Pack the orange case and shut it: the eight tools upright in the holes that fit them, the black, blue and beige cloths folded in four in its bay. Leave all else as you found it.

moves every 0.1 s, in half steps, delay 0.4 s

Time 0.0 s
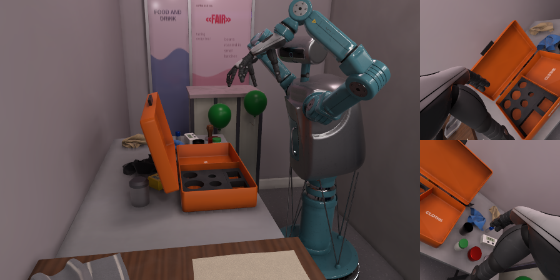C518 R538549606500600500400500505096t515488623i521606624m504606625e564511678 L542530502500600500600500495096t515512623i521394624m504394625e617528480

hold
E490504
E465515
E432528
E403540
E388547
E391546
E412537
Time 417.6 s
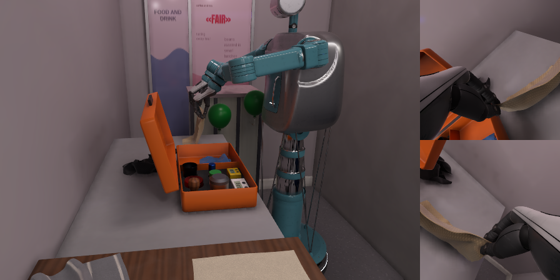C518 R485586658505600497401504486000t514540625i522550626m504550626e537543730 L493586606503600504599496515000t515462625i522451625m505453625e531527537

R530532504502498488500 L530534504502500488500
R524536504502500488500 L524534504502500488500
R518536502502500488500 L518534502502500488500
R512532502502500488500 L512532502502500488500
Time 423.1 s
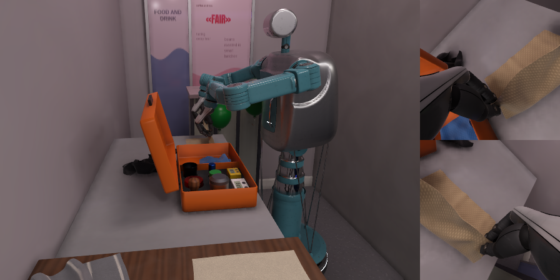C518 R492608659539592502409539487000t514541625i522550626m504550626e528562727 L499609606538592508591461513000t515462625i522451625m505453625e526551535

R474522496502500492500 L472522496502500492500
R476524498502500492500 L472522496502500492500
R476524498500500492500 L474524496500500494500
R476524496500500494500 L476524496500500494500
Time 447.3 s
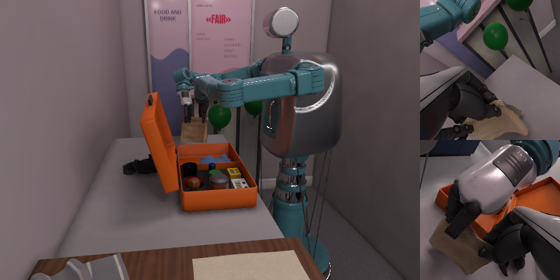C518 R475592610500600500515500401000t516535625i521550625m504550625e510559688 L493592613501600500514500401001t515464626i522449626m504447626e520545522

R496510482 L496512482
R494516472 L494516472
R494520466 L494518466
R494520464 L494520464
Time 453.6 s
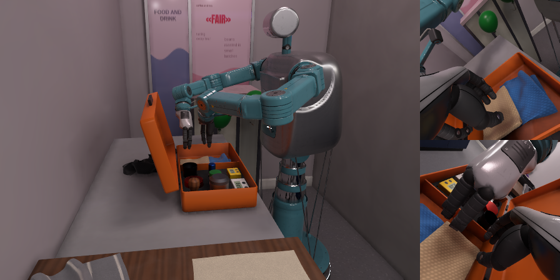C518 R478602554499600500510500400027t515526624i521568625m504568625e504554640 L500599551504600501526500403027t515474624i521432626m504432625e551548477

R484500558496516500500 L518474526510468486500
R480504554496516500500 L516478526512468486500
R478506550496516500500 L516480526514468486500
R476506548496518500500e510498548 L516482526514468486500
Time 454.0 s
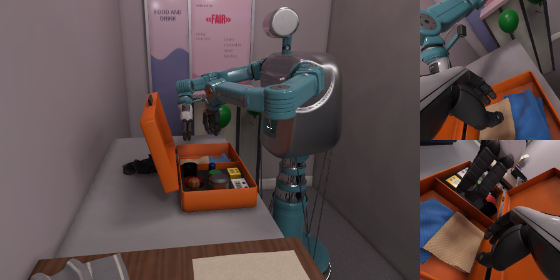C518 R477599571500600499499499400027t515526624i521568625m504568625e502553660 L505589557512599508548501412027t515474624i521432626m504432625e553543475

R478506548496518500500 L516484526512470488500
R478504546496516500500 L514486524510472488500
R482504540496514500500 L512488520510476490500
R484504534496512500500 L512488518510480492500
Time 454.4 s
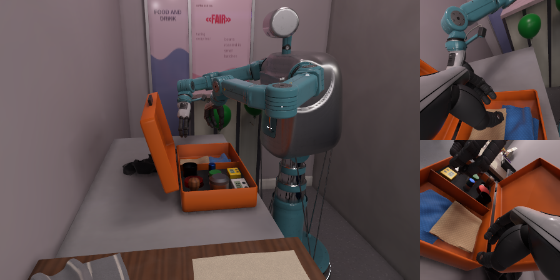C518 R473600582499600496487496401027t515526624i521568625m504568625e503555672 L509585563519596520567502426027t515474624i521432626m504432625e553542474

R488504526496510500500 L510490514508484492500
R490502520498506500500 L506494510506488494500
L502498506502492496500
R498500504500502500500 L502498502
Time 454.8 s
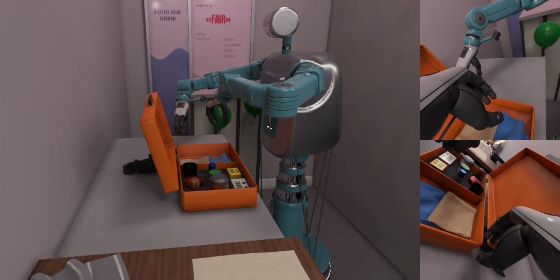C518 R469601591498600493475493403027t515526624i521568625m504568625e506555681 L512582569521593531581501441027t515474624i521432626m504432625e554542474

L502498500500500500500
L500500500
hold
hold
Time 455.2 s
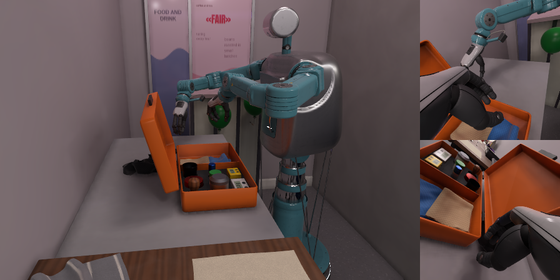C518 R467601594498600492472491405027t515526624i521568625m504568625e507555685 L513580571522591536585500448027t515474624i521432626m504432625e554542474

hold
hold
R500502500
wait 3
B502496500
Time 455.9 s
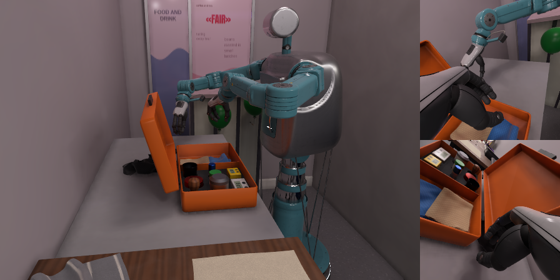C518 R467601595498600492471491405027t515526624i521568625m504568625e508555685 L513580571522591536585500447027t515474624i521432626m504432625e554542474

B509486500
B518473500
R496502506 B525465499
B525464499
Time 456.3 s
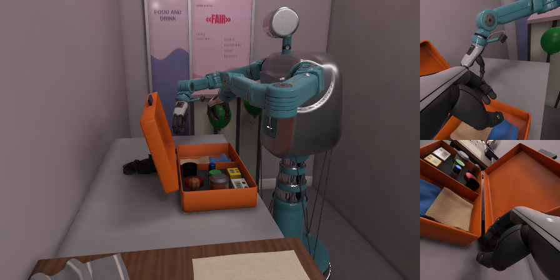C518 R467602595498600492471491405027t515526624i521568625m504568625e508555685 L513580571522591536585500447027t515474624i521432626m504432625e554542474

B520471499
B510485500
hold
hold
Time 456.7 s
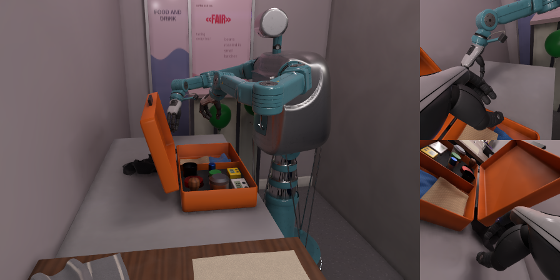C518 R457602606498600492471491405027t515526624i521568625m504568625e499555694 L503580582522591536585500447027t515474624i521432626m504432625e545542483

hold
hold
hold
hold
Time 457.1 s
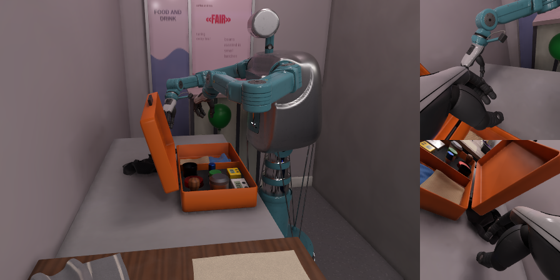C518 R452601611498600491471491405027t515526624i521568625m504568625e493555702 L498580587522591536585500447027t515474624i521432626m504432625e538542491

hold
hold
R490508490500502500500t500498500i501502500m500501500
R482516478500504502500
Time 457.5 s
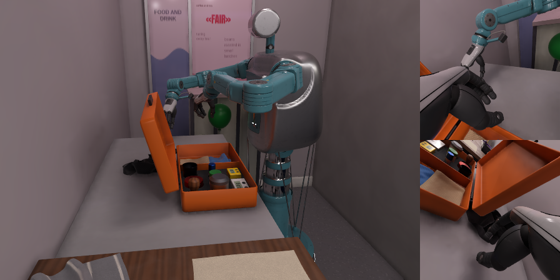C518 R452602611498600492471491405027t515526624i521568625m504568625e493555701 L499580587522591536585500447027t515474624i521432626m504432625e539542490

R474524466500506502500
R466528460500510504500
R462530456500510504500
R462532456500510504500
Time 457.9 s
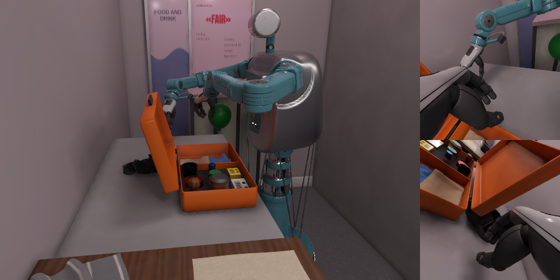C518 R451603610497600492470491405028t515525624i521568625m504568625e493556701 L499580587522591536585500447027t515474624i521432626m504432625e539542490

R464532456500510504500
R466530460500508504500
R470524466500508504500
R474520472500506504500
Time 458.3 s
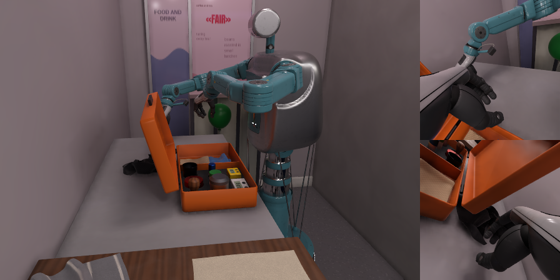C518 R444609601495600492464491407030t515524624i521570625m504569625e490558691 L498580587522591536585500447027t515474624i521432626m504432625e538542490

R480516476500504504500
R486512482500504502500
R492506490
hold
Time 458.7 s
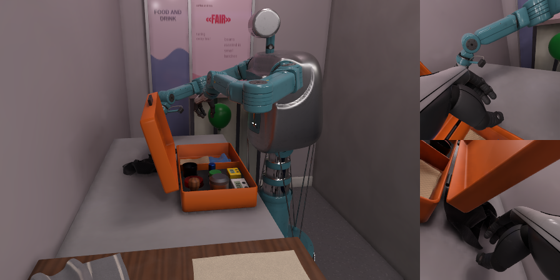C518 R437614593493599493459490409030t515524624i521570625m504569625e489561679 L498580587522591536585500447027t515474624i521432626m504432625e538542490

hold
hold
hold
R500506498
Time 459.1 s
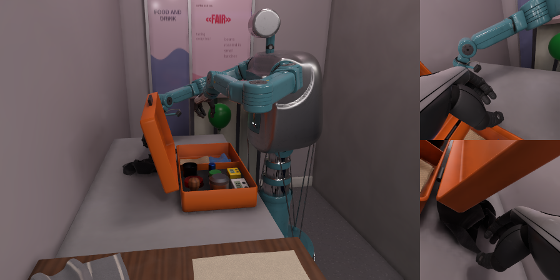C518 R434617590492599493457490410030t515524624i521570625m504569625e489562673 L498580587522591536585500447027t515474624i521432626m504432625e539542490

R498512494
R498518490
R498520490
R500524490
R500524490500500502500
R498524492
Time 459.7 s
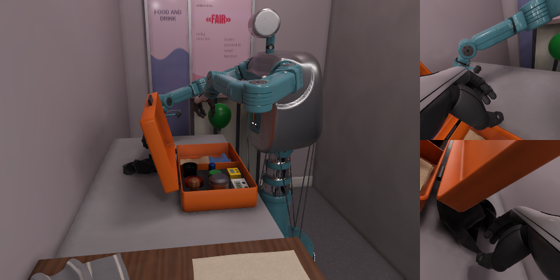C518 R434618590491599493457490410030t515524624i521570625m504569625e490562672 L498580587522591536585500447027t515474624i521432626m504432625e539542490

R500524496
R500522500
R500518500
R500512500
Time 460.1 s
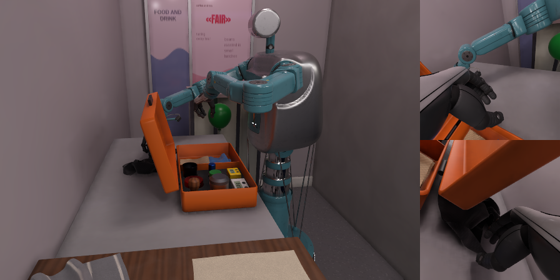C518 R433623587491599493457490410030t515524624i521570625m504569625e491565668 L498580587522591536585500447027t515474624i521432626m504432625e539542490

R500510498
hold
R500502500
hold
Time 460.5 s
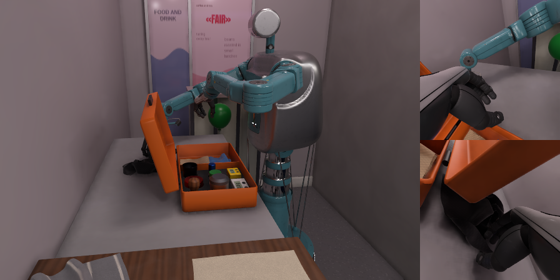C518 R433627587491599493457489410030t515524624i521570625m504569625e492567666 L498580587522591536585500447027t515474624i521432626m504432625e539542490

hold
Rt500504500i500497500m500496500
R498500498
R498502496m500496500
Rt500503500i500497500m500496500
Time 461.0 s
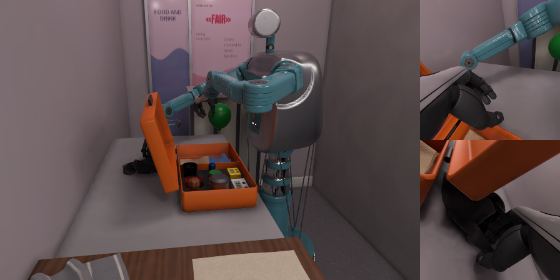C518 R433628587491599493457489410030t515524624i521570625m504569625e492567665 L498580587522591536585500447027t515474624i521432626m504432625e539542490

R498500496t500503500i500497500m500496500
Rm500496500
R498500496t500503500i500497500m500495500
Rt500503500i500497500m500495500
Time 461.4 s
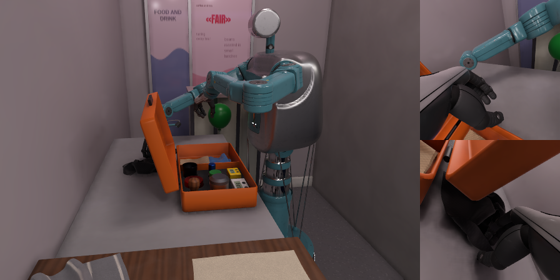C518 R433629586490599493457489410023t515528624i521567625m504565625e492567665 L498580587522591536585500447027t515474624i521432626m504432625e539542490

R498500496i500497500m500495500
R498500496t500503500i500497500m500495500
R498500496t500503500i500497500m500495500
Rt500503500i500497500m500495500
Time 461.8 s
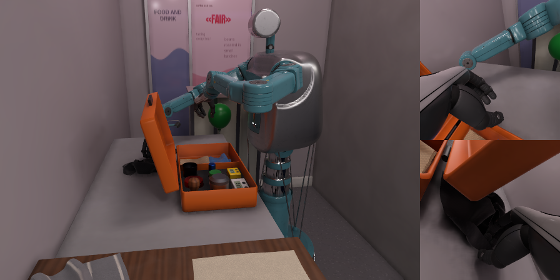C518 R433629586491599493457489410015t515531624i521563625m504559625e492567663 L498580587522591536585500447027t515474624i521432626m504432625e539542490

Rt500503500i500496500m500495500
Rt500503500m500495500
Rt500503500i500496500m500495500
Rt500504501i500496501
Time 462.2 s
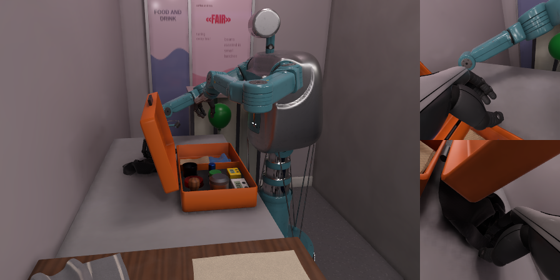C518 R432629585491599493457489410007t515534624i521560625m504553625e493567662 L498580587522591536585500447027t515474624i521432626m504432625e539542490

R500502500t500504500i500496500
Rt500505500i500495500
Rt500507499i500493499
Rt500506500
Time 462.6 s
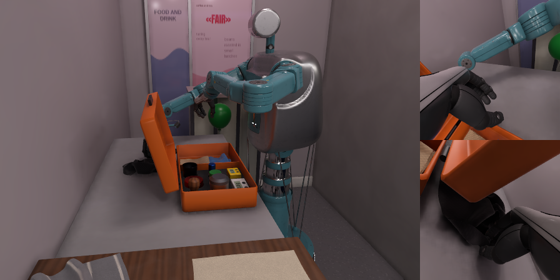C518 R432629585491599493457489410000t515537624i521556625m504548626e493567662 L498580587522591536585500447027t515474624i521432626m504432625e539542490

Rt500506498i499496498m500497498
Rt500511496i498494497m501495497
R500500502t501516495i498491497m501494497
R500494510502500500500t501517495
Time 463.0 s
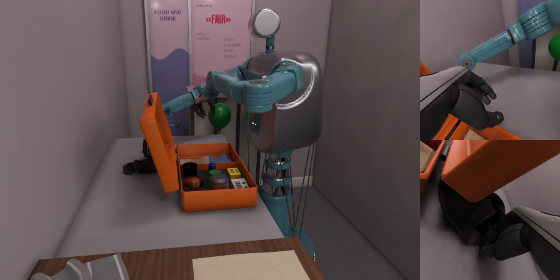C518 R432629585490599493457489410000t516538626i522552626m504549627e493567662 L498580587522591536585500447027t515474624i521432626m504432625e539542490

R498486522504498500500
R496478536504496500500e488482536
R498474542506494500500e486480544
R498472546508492500500e488482544
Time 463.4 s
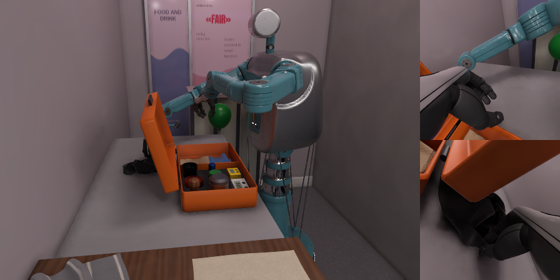C518 R432629585491599493457490410000t515538626i521550626m504548626e493567662 L498580587522591536585500447027t515474624i521432626m504432625e539542490

R498472548508492500500e492482542
R496470550508492500500
R498474550508492502500
R498476550510490502500
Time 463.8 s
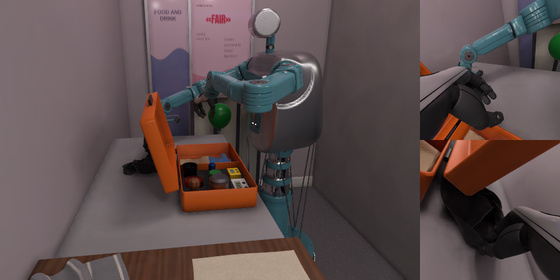C518 R432624593490599497460493409000t515539626i521551626m504548626e491564669 L499580587522591536585500447027t515474624i521432626m504432625e539542490

R498476550510490502500
R500476550510490502500
R498476552510488504500
R498476552510488504500
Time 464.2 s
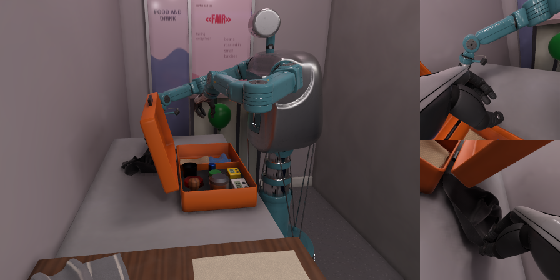C518 R431618604489599502466498406000t515539626i521551626m504548626e489561678 L499580587522591536585500447027t515474624i521432626m504432625e539542490

R498476550510490502500
R500476550512490502500
R500474548512490504500
R502472544510488504500
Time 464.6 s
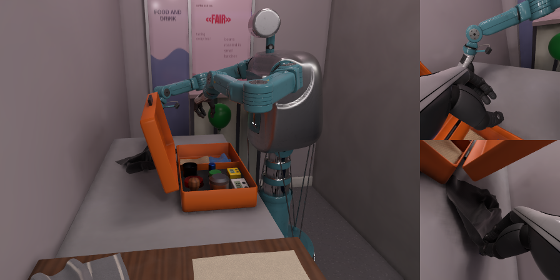C518 R431613615486599508474504404000t515539626i521551626m504548626e489557687 L499580587522591536585500447027t515474624i521432626m504432625e539542490

R504466540508488506500e504474534
R510458532506488508500
R514454526504486510500
R516450522502484510500
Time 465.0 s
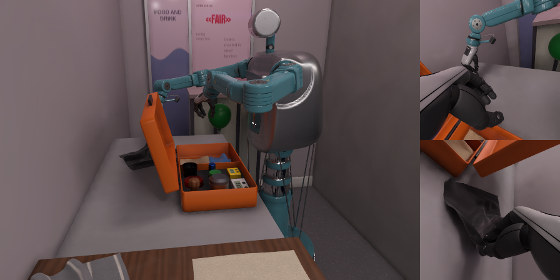C518 R431608626482597515481512403000t515539626i521551626m504548626e490554694 L498580587522591536585500447027t515474624i521432626m504432625e539542490

R516448520502484510500
R516450520502486512500
R516450520504486512500
R516448518504486510500
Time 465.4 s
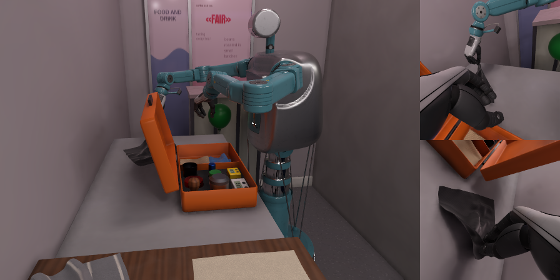C518 R433598633474595517490514402000t515539626i521551626m504548626e491549701 L498580587522591536585500447027t515474624i521432626m504432625e539542490

R518448516502486510500
R520448510500488510500
R520448502500490508500e508474516
R520450496500492506500
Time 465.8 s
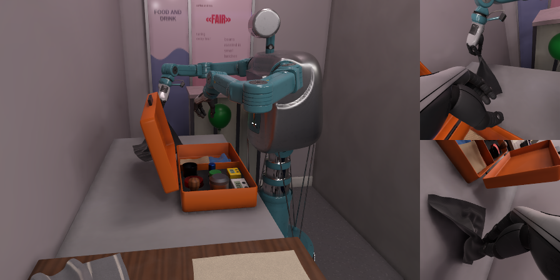C518 R436587637464592515499516401000t515539626i521551626m504548626e494544708 L498580587522591536585500447027t515474624i521432626m504432625e539542490

R520450490498494506500
R522450488498496506500
R522448488498496506500
R522448486498494506500
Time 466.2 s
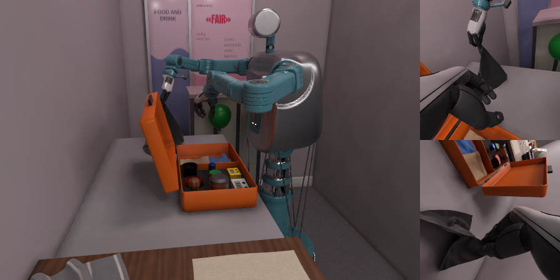C518 R440576638456589512507517402000t515539626i521551626m504548626e496540713 L498580587522591536585500447027t515474624i521432626m504432625e539542490

R520450486498494506500
R520450488498496506500
R520454488496496504500
R518460490498496504500
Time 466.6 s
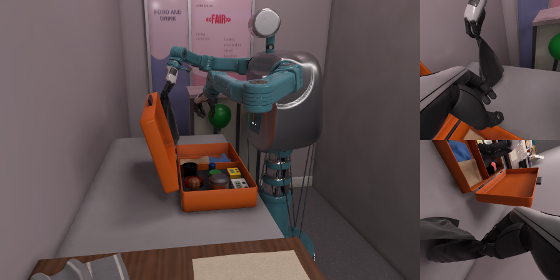C518 R444565636452587509510516402000t515539626i521551626m504548626e497535714 L498580587522591536585500447027t515474624i521432626m504432625e539542490

R514466492498496504500
R510472492e502484502
R508480494500498502500
R506490496
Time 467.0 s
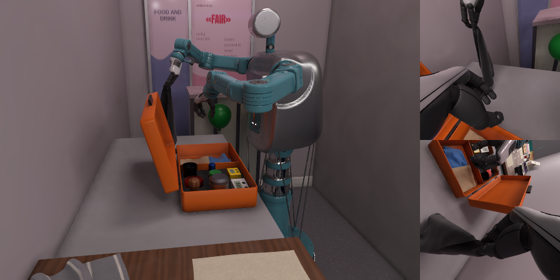C518 R449554633448585506512514402000t515539626i521551626m504548626e497532714 L499580587522591536585500447027t515474624i521432626m504432625e539542490

hold
R500500500
hold
hold
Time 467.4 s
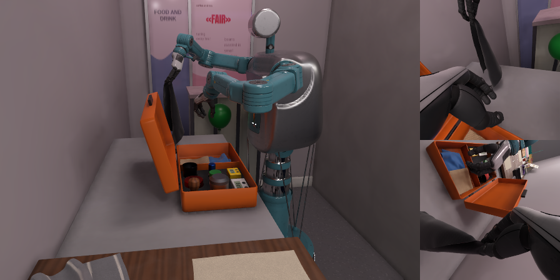C518 R451549631446584504514514402000t515539626i521551626m504548626e497528714 L498580587522591536585500447027t515474624i521432626m504432625e539542490

hold
hold
hold
hold
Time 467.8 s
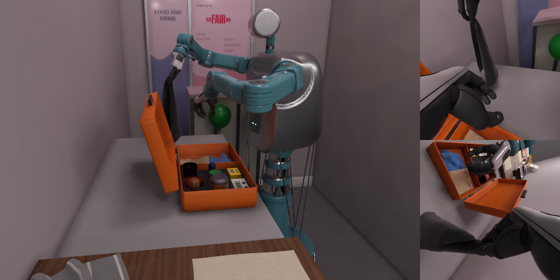C518 R451549631446584504514514402000t515539626i521551626m504548626e497528713 L498580587522591536585500447027t515474624i521432626m504432625e539542490

hold
hold
hold
hold
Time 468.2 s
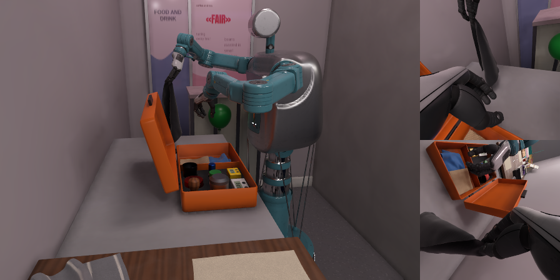C518 R451549631446584504514514402000t515539626i521551626m504548626e497528713 L498580587522591536585500447027t515474624i521432626m504432625e539542490

hold
hold
hold
hold
